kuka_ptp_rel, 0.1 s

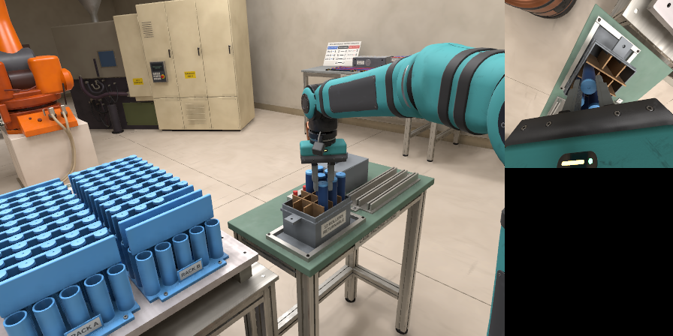R joints 50 -1 105 0 77 18, 430 -440 134, -1 0 -100, 93 38 0, 26. Camera 211 358 536, 43 -82 -38, -90 -44 -8

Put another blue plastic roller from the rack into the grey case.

PTP_REL {A1 0.03, A2 -0.09, A3 0.06, A4 0.15, A5 -0.15, A6 -0.07}
GRIP(35.6)
